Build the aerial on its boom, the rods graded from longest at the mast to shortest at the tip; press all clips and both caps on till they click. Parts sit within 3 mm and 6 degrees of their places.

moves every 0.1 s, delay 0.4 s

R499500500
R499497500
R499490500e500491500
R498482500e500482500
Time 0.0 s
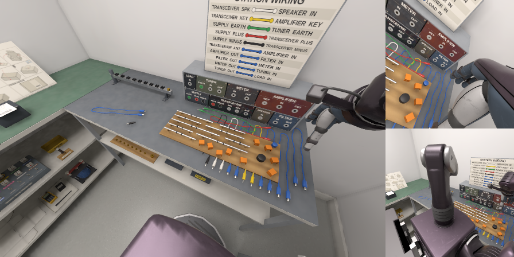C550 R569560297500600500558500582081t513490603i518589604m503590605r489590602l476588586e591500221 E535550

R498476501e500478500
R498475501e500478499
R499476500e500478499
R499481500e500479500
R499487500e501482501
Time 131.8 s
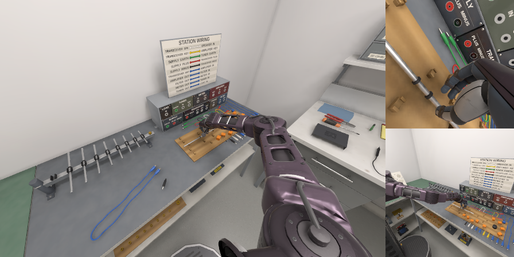C542 R520642398526595520439500579019t513524605i520555606m505555606r492534555l482532550e560571322 E472542

hold
hold
Rt500507500i500493500m500494500
hold
Rt500507499i499492499m500494499
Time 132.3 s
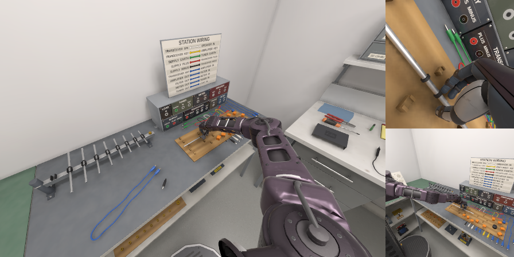C542 R520646398526594520439500579019t513524605i520555606m505555606r492534555l482532550e558573322 E472542

Rt500506499i499492499m500494499
Rt500502500i500496500m500495500
Ri500498499m500500499
Rt501507498i499497498m500499499r500500499l500500499
Rt501510496i499496498m500498498r500500497l501500498
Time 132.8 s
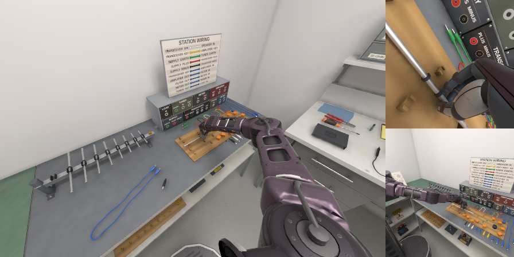C542 R520646398526594520439500579006t513530605i520548606m505549605r492534555l482532550e558573322 E472542

hold
R499497498i499494498m500496499l501500498
R499494498t501508498r500500498l500500498
R500490498i498494498r500500498l500500498
R500487499
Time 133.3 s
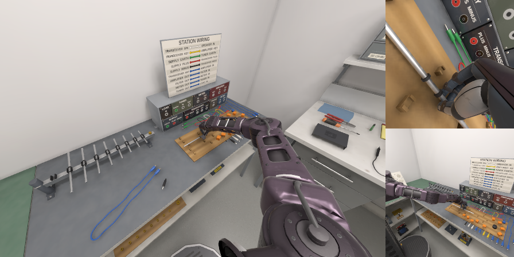C542 R520646398526594520439500579004t513531604i521547606m506547605r492534553l482532549e558573322 E472542

R500484499r500500498l500501498
R499483498
R499488498
Rr499501499l500501499
R500498499
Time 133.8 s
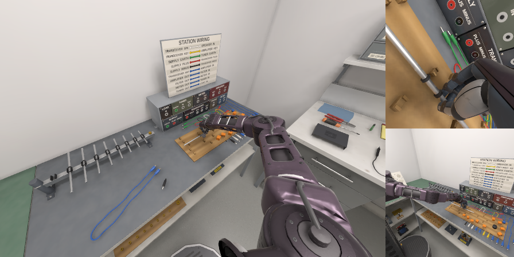C542 R520641398526594520439500579004t513530605i520546606m506547605r492534551l483533546e559571322 E472542

hold
R499497499
R497487498500499500500
R494476497500498501500
R485468494500494501500
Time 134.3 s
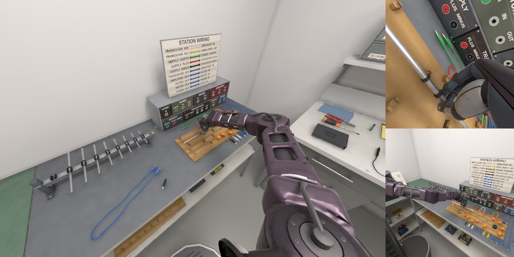C542 R520638398526594520439500579004t513530605i520546606m506547605r491535549l482534544e561569322 E472542

R474466490500489500500
R462470486500484499500
R454478482500481500500e489488506
R450485478500478500500
R450490476500477500500
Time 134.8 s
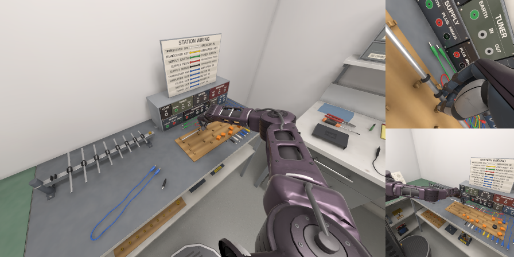C542 R516627396524595522434499575004t513530605i520546606m506547605r491535549l482534544e562565322 E472542

R453495475500478500500
R457498475500480501500
R463499476499482501500
R468499478499483500500
R473499481500486500500e488500503
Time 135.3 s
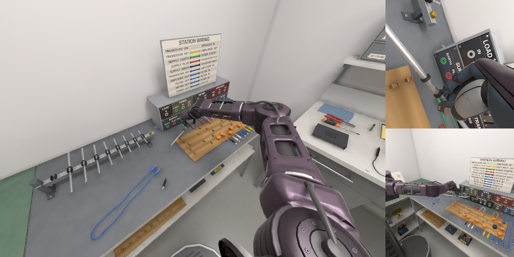C542 R491618387515594529411500545004t513530605i520546606m506547605r491535549l482534544e557560324 E472542

R478499483500489500500e489498503
R483499486500491500500
R488499489500493500500
R494499493
R498499497
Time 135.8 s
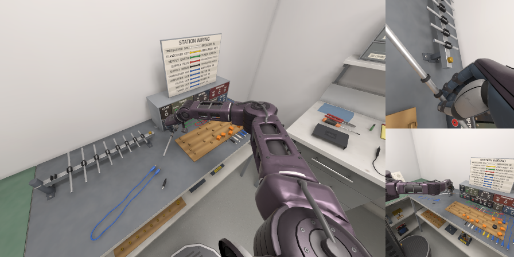C542 R473618376505595532401500516004t513530605i520546606m506547605r491535549l482534544e550561327 E472542

hold
hold
B501500503
Rt502509497i499496499m499496498r500501499 B504501511
B507502523
B511503534
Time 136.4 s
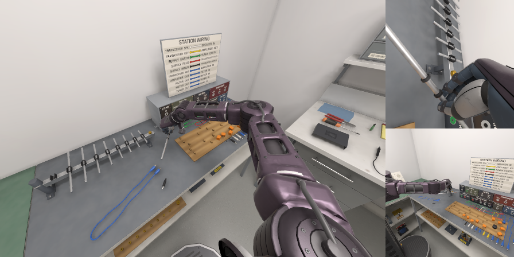C542 R468617372503595532400500508004t513530605i520546606m506547605r491535549l482534544e547560327 E472542

B515504545
Ri499494498m500497499 B518505555
B520506563
B522507569
B523508573
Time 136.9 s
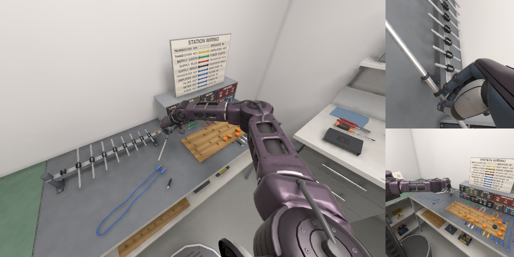C542 R468617373502595532400500508004t514531605i520547606m505546605r491536548l482534544e547560328 E472542

B524508575
B524508577
B523507575
B522507571
B521506565
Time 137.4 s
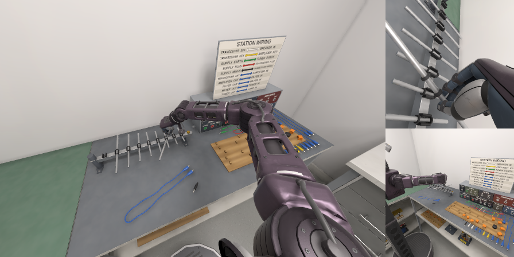C542 R468618372503595532400500508004t514531605i521547606m505547605r491536548l482534544e547560327 E472542

B519506558
Rt500509497 B516505549
B512504540
B509502529
B505501517
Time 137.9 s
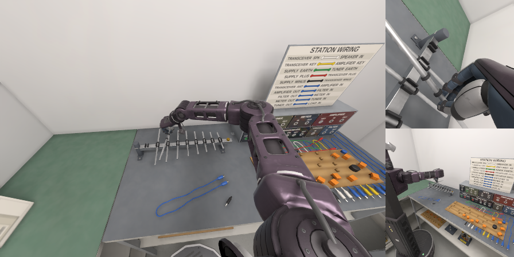C542 R469618372503595532400500508004t514531605i521547606m505547605r491536548l482534544e547560327 E472542

hold
hold
R499505497500498500500 B500500500
R497512497499497500500
R496515498
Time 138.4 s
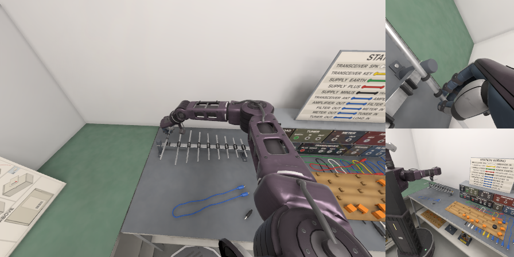C542 R469617372503595532400500508003t513531605i521546606m505547605r491536548l482534544e548560327 E472542

R498514499499499500500
R500512498500499500500
R500509498
R500508498
R500508499
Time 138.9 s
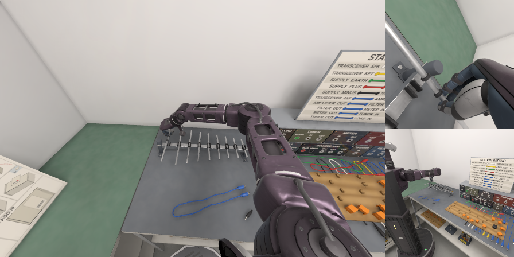C542 R468622372502595531400500505003t513531604i521546606m505547605r491536548l482534544e546563327 E472542

R500507499
R499506499
R499505499
R499505498
R500504498
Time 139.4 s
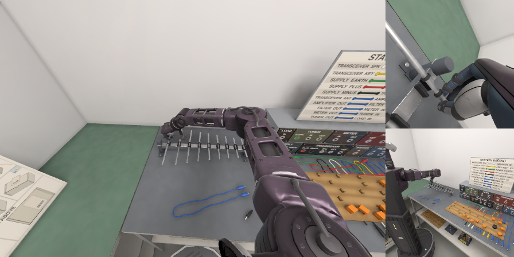C542 R468628372501595531400500505003t513531604i521546606m505547605r491536548l482534544e545566327 E472542

R500503499
R500502499
hold
hold
hold
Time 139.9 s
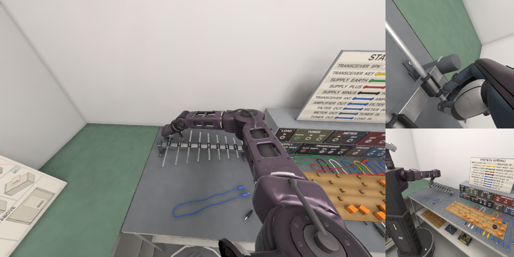C542 R468631372501595531400500505003t513531604i521546606m505547605r491536548l482534544e544568327 E472542

Rt500504499i499497499m500498499
Rt500501500i500499500m500499500
Rt500498500i500502500m500502500
Rt500496500i500504500m500505500
Rt500494500i500509499m500507500r500500501l500500501
Rt500496500i499507499r500498503l500500502
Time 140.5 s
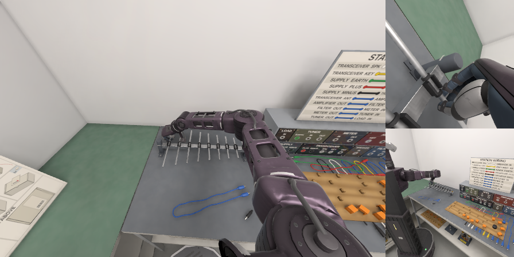C542 R468632372501595531400500505004t513530605i521547606m506547605r491536548l482534544e544568327 E472542

Rt500499500i499503500r500498503l500499503
Rr500498503
R499494498i500499500r500499503l500500502
R499484498m500499500r500500502l500500501
R504475498499500500500r500500502l500500501
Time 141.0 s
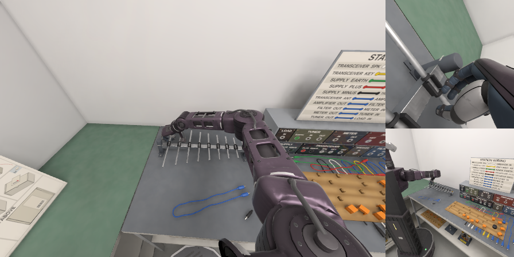C542 R468631372501595531400500505017t513524605i520555605m506554605r492534550l482534545e544568327 E472542

R511468497l500500501e516483499
R521472494497501500500t500492500i500507500m500508500r500500502e523482497
R532482491495502500500m500508500l501500501
R535493489495502500500i500506500r500501501l501499502
R532497489495502500500l500500501
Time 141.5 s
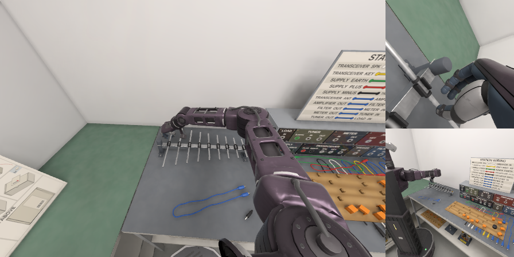C542 R469624372501595530400500505016t513525605i520554606m506553606r492533554l481534548e546565327 E472542

R526499490496501500500l500500501
R519499492497501500500
R511499495498501500500
R504499497
hold
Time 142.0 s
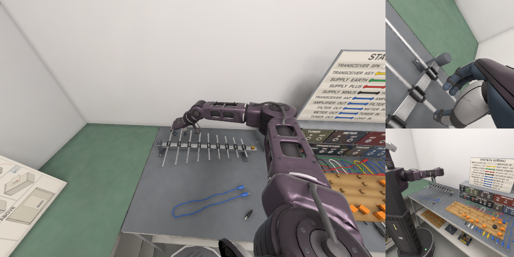C542 R485617367502597523400500508031t513517605i520561606m506561606r492534555l482533550e561560323 E472542

hold
hold
B498497498
B494492495
B490486490
B486480486
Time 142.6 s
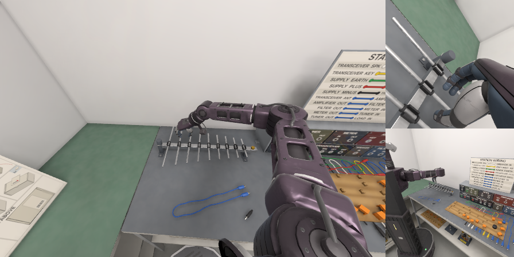C542 R490617365502598520400500509032t513517605i520561606m506561606r492534556l482533550e566560321 E472542

B483474483
B479469480
R499500499 B475464476
B472460473
B469457470
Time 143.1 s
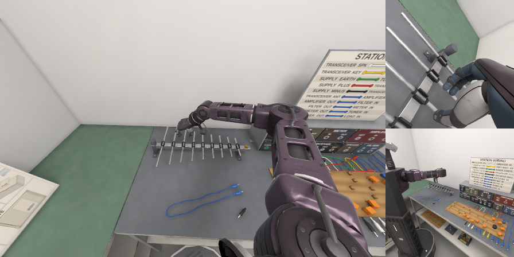C542 R490617365502598520400500509032t513517605i520561606m506561606r492534556l482533550e567560321 E472542

B466452467
B464450466
B462447464
B460445462
B460444462
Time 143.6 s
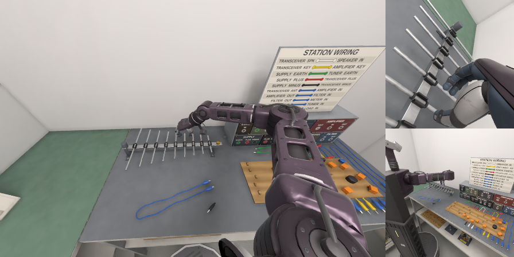C542 R490617365502598520400500509032t513517605i520561606m506561606r492534556l482533550e567560321 E472542

B459442461
B459442461
B458443460
B459444461
B460445462
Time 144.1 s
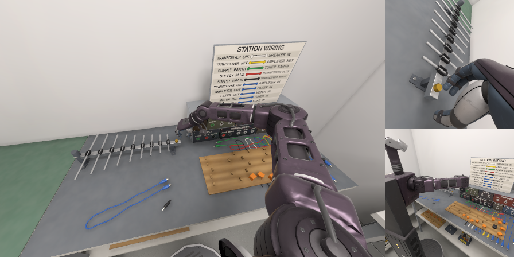C542 R490617365502598520400500509032t513517605i520561606m506561606r492534556l482533550e566560321 E472542

B462447464
B464449465
B466452468
B469456470
B472460473
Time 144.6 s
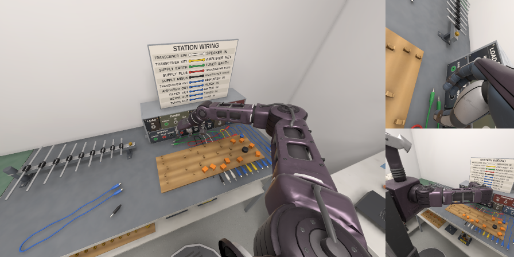C542 R489617365502598520400500509032t513517605i520561606m506561606r492534556l482533550e566560321 E472542

B475465476
B478469479
B482474482
B486480486
B490486490
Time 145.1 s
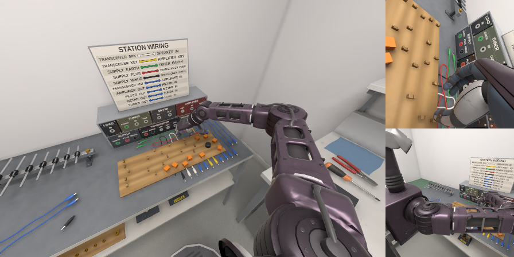C542 R489617365502598520400500509032t513517605i520561606m506561606r492534556l482533550e565560321 E472542

B494491495
hold
hold
hold
hold
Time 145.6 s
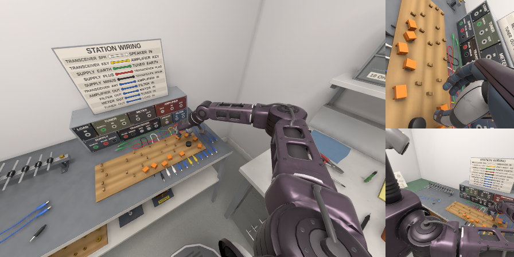C542 R489617365502598520400500509032t513517605i520561606m506561606r492534556l482533550e565560321 E472542

hold
R512500504497501500500
R523502509493503501500
R532510512490505501500
R535517513489505501500
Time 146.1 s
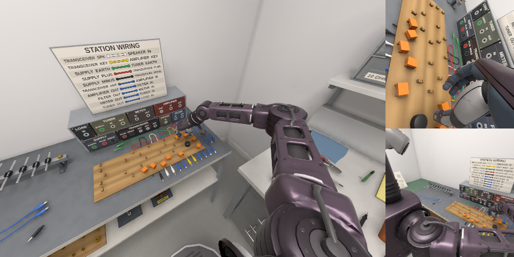C542 R490617365502598520400500509032t513517605i520561606m506561606r492534556l482533550e566560321 E472542

R530525509490504502500
R521531506493503501500
R511530503
R504526500499500500500
R501514499
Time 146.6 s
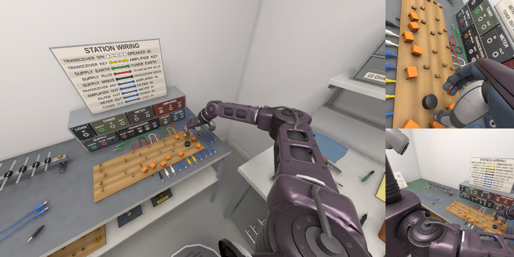C542 R502621370501600507401500515032t513517605i520561606m506561606r492534556l482533550e569563319 E472542

hold
hold
hold
R499505499
R498512499
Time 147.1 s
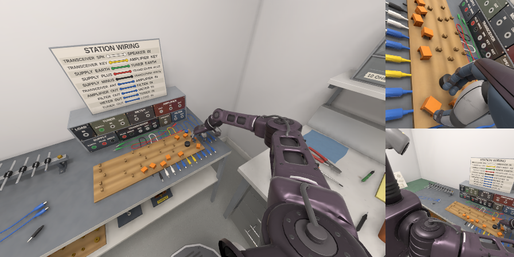C542 R508635372500600500401500517032t513517605i520561606m506561606r492534556l482533550e567570319 E472542

R498514498e494505503
R499513498
R500511499
R500510499t500506500i500494500m500494500
R499506499
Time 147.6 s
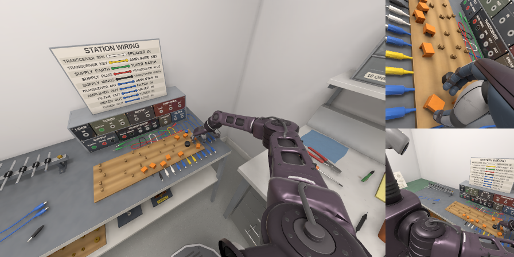C542 R508639372500600500401500517032t513517605i520561606m506561606r492534556l482533550e566571319 E472542

R499503499t500506500i500494500m500494500
Rt500505500i500494500m500494500
R500500499500499500500t500500499i500496500m500496500
Rt500505499i500497499m500498499l500500499
Rt501511497i499497498m499497498r500500497l500500498
